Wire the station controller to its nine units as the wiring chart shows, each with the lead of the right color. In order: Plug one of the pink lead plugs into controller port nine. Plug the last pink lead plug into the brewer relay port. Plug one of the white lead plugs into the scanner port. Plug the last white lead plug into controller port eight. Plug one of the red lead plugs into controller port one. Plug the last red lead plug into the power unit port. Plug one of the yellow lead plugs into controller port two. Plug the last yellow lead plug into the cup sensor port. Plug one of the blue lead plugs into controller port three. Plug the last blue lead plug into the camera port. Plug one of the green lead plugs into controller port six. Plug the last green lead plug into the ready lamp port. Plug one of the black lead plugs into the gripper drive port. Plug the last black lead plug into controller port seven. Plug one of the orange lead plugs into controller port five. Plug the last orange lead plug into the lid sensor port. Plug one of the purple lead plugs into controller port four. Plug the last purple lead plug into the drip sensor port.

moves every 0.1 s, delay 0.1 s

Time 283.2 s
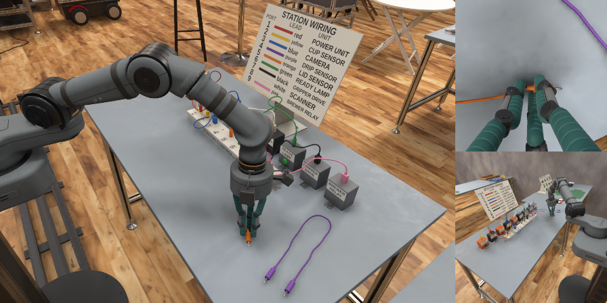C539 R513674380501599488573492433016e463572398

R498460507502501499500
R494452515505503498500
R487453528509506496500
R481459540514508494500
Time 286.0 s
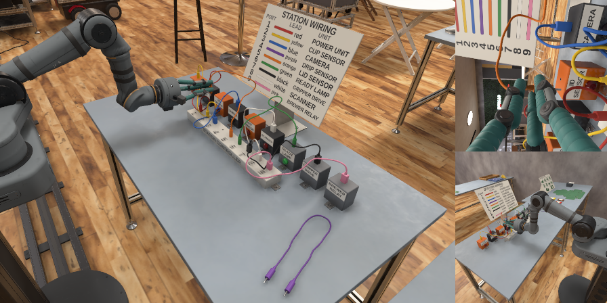C539 R487642523583512554533567434016e412578473

R522504521e508512506
R517503515
R510502508
hold
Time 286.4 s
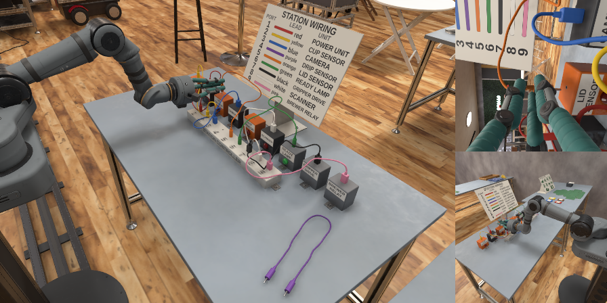C539 R495644531583513554533567434016e414582475

hold
hold
hold
hold
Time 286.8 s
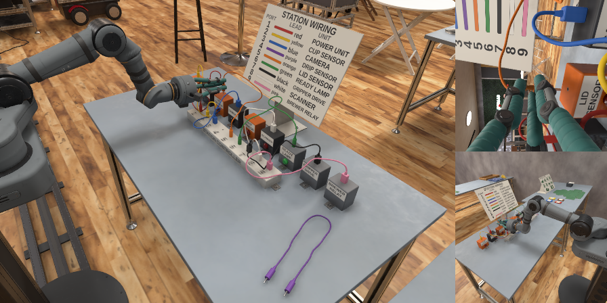C539 R496644531583513555533567434016e414582475

hold
hold
hold
hold
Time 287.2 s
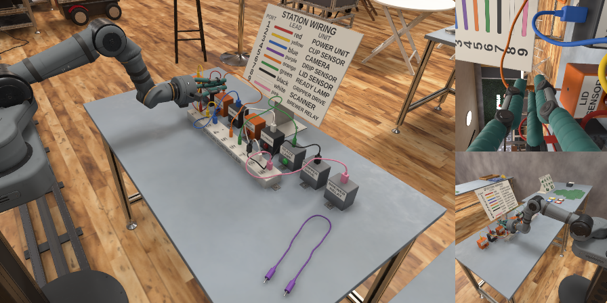C539 R496644531583513555533567434016e414582475

R500501502497499498500
R499503503495499496500
R499505502
R500507500499500499500
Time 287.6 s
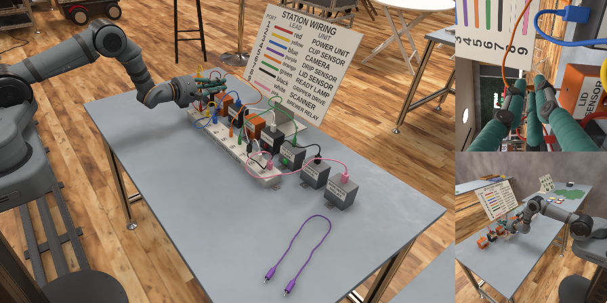C539 R495645532583512555536563431016e414583476

R500509500
R500509500
R500506500
hold
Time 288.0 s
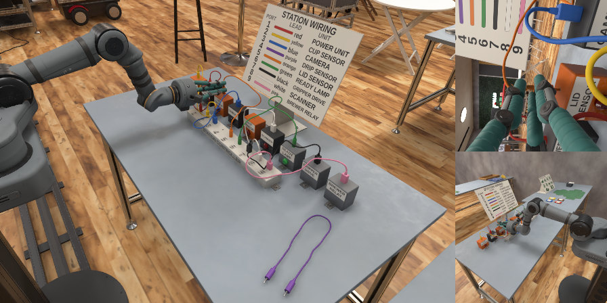C539 R496647532583512555536563431016e415585476

hold
hold
hold
hold
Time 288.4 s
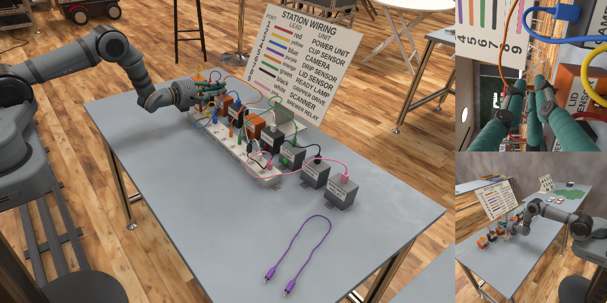C539 R496648532583512555537563431016e415586476

R500507500
R500512501499500502500
R500514500
R500517500499500503500
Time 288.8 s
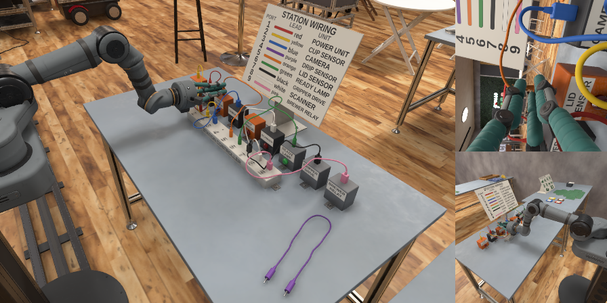C539 R496649532583511555536563432016e415587477

R500518501498499502500
R500518501496499501500
R500514501495500502500
R500513501
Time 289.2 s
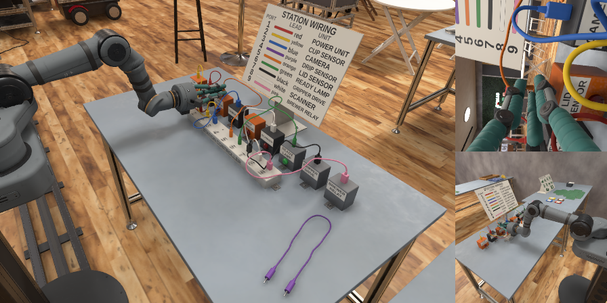C539 R496650532583510555538563432016e416590477

R500507501497500503500
R500501500499499501500
R499500500
hold
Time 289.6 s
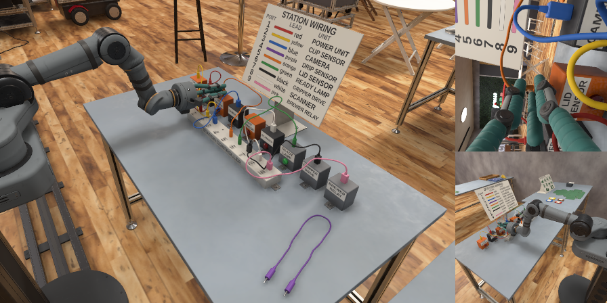C539 R496650532583512555537563431016e416588476

hold
R500500500500500500512
hold
hold
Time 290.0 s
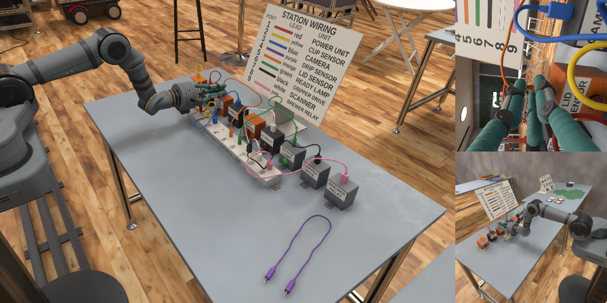C539 R496650532583511555537563431019e416588477

hold
hold
hold
R494498498
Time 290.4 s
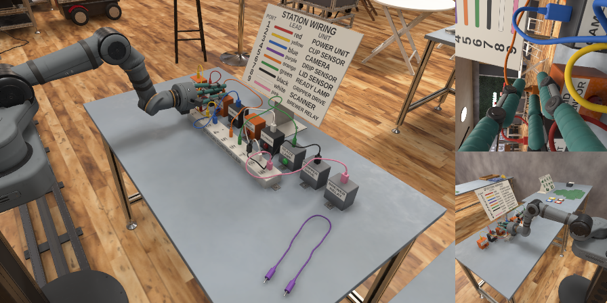C539 R496650531583512555537563431027e416588476

R485496492500500500500
R473490485500500500517
R463484477
R459479471e475474485
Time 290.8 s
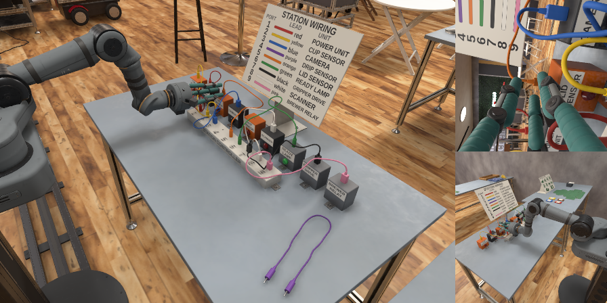C539 R487648527583512555537562431031e411581474

R457475468
R461473463500499501500
R470475456500497502500
R485480448499495504500
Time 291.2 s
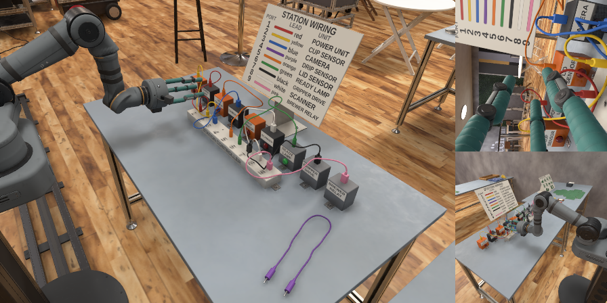C539 R469637512581514556537563431045e402567463

R500486443498493506500
R512491442498492507500e519473433
R520495443498491508500
R523497443498490508500
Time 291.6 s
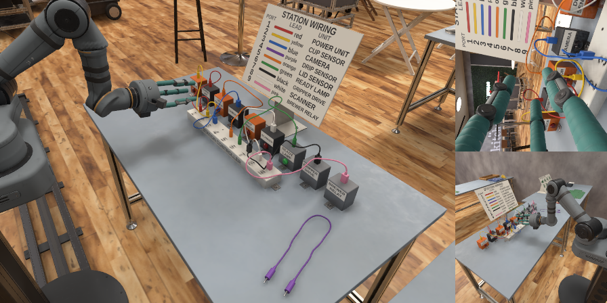C539 R469632491575522562537563432045e406558444

R524498443497490509500
R525498442497490509500
R525498441497490509500
R525500441496491509500e517497462
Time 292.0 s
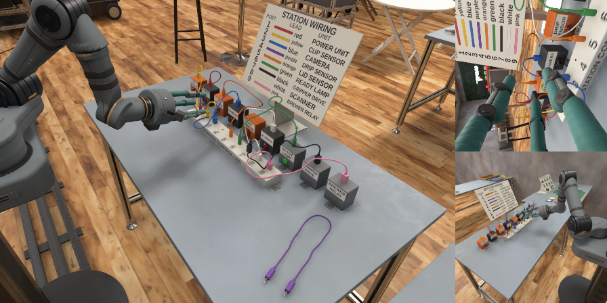C539 R478631467562534571538566435045e415550420

R525501441494492509500
R524503441492493509500
R524505441490496510500
R524509441487498511500
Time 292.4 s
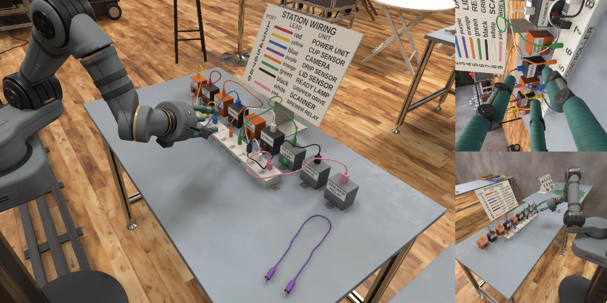C539 R490631439546550574537565433045e425549402

R523511443484500511500
R523514444482502511500
R523515445480503511500
R523516445478504511500
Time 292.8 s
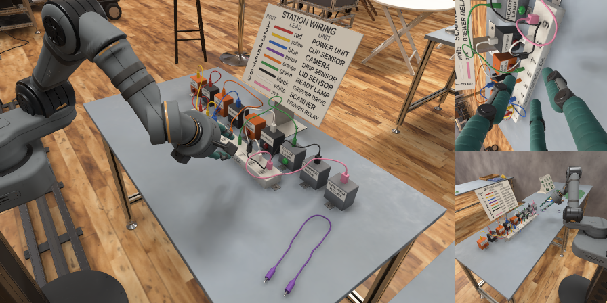C539 R499637414535573559526553419045e434550395

R522516446478504511500
R522515447478504511500
R522515446478504511500
R522515447478504510500
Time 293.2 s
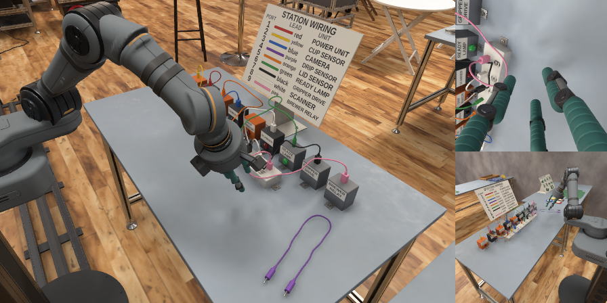C539 R508642393524591534516531406045e442552392

R521515447478504510500
R520514450479504510500
R519513454480503509500
R516511462483503507500
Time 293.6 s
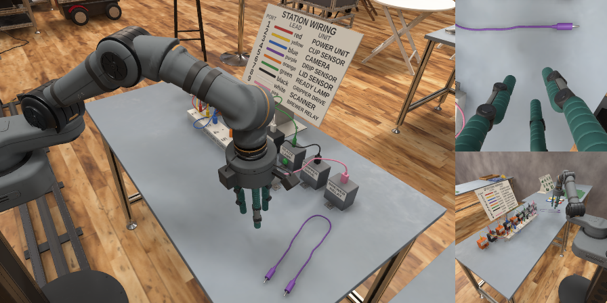C539 R518649367508600500506499400045e459566386

R512508472488502506500
R507505483493501504500
R503503493
hold
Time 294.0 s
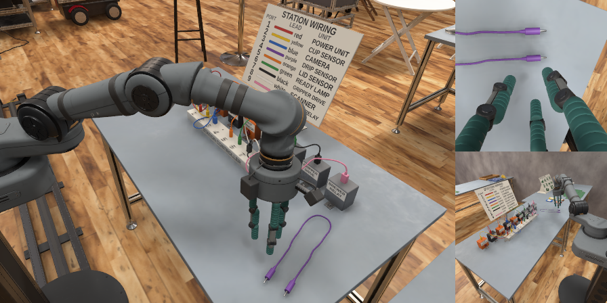C539 R522652356499599485504485401045e466574383

R500500502499500499500
hold
hold
hold
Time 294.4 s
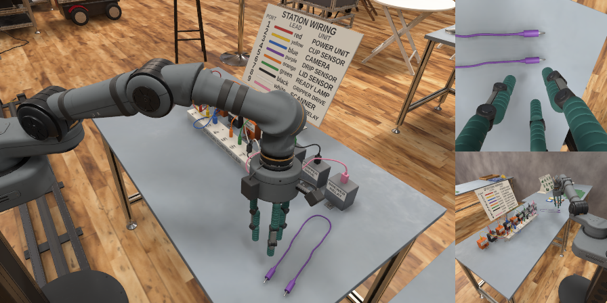C539 R522652356500599483504483401045e465574383

R504512497501498500488
R509524494501497500500
R511532491500497501500
R511533491500496500500
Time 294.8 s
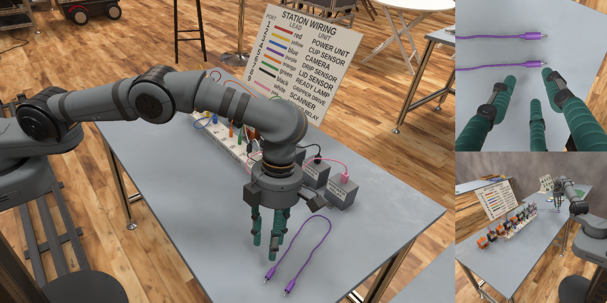C539 R524657355500599484506484401041e467579381

R508530493
R505524495
R503519497500499499500
R502514497
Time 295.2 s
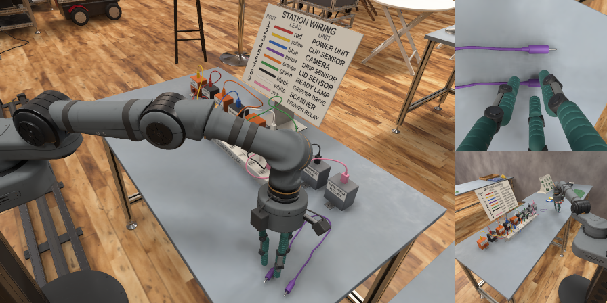C539 R527670352500599484510484402033e470590378

R501508499
R500504500500500500467
R499504500
hold
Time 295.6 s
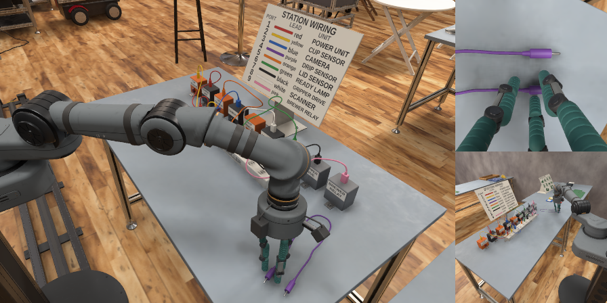C539 R527673351501599484510484402032e470592377

hold
hold
hold
hold
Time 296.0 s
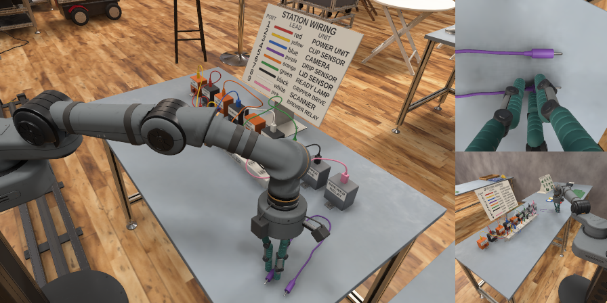C539 R527673352501599485510484402017e470592378

hold
hold
hold
hold
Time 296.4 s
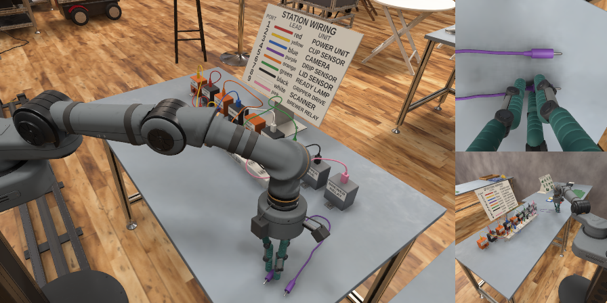C539 R527673352501599484510484402016e470592378

hold
R499490499
R498477500501500500500
R496461509504500498500
R491455520507500496500
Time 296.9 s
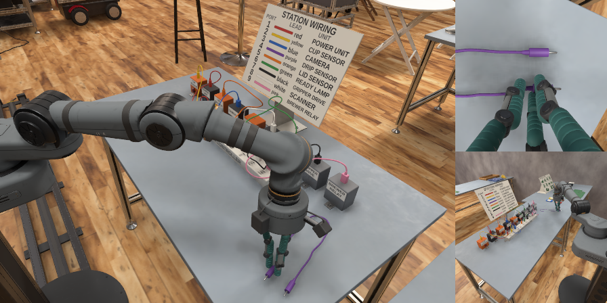C539 R527667352501599486510486402016e470589378

R486459534512500494500
R481468544516500492500
R478476551520499491500
R476482555521499490500e463468516
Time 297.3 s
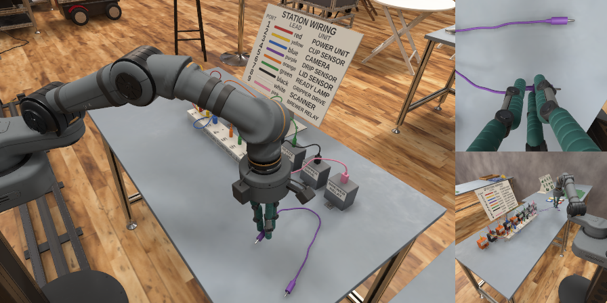C539 R521651367513599505510503401016e460568384

R476485556522500489500e463475515
R476486557522500488500e465480513
R475486557522500488500e465484513
R475488558521500487500
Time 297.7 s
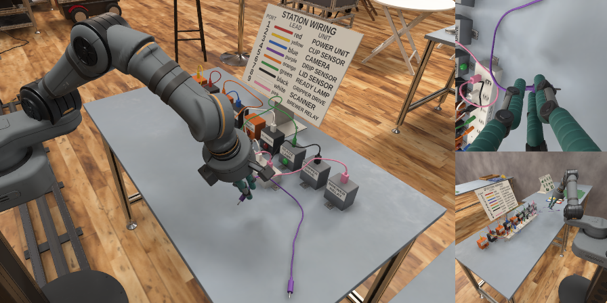C539 R511644391531589534513532406016e443556391

R475490559520501486500
R475492559519503485500
R475495559517504484500
R475497558515506483500
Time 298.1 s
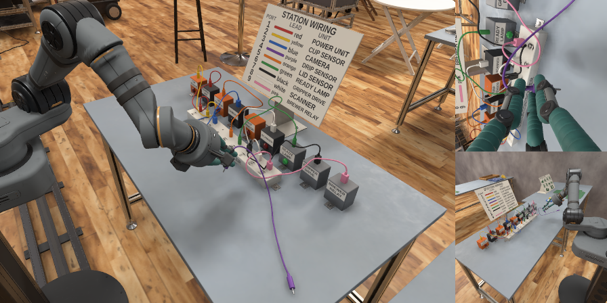C539 R498640420553563557521555419016e425552400

R475499558514507483500
R475500557514508483500
R477501556513508483500
R479503556512508483500e493536528
